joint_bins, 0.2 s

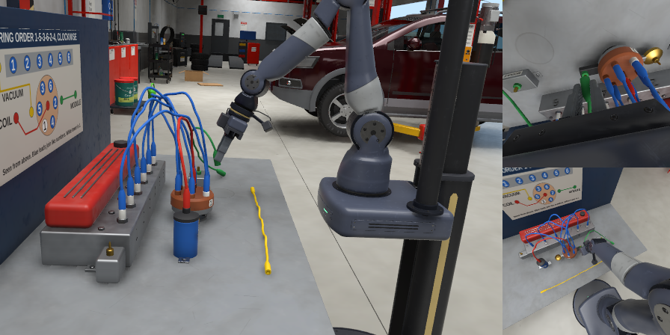R joints 7 20 113 14 24 -25, 467 -27 968, 40 5 -91, -11 99 1, 16. Torso joints 518. Base. Camera 456 1227 1293, -6 -96 -27, -100 5 6

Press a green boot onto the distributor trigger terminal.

136 142 126 193 113 39 1 128 128 128 128
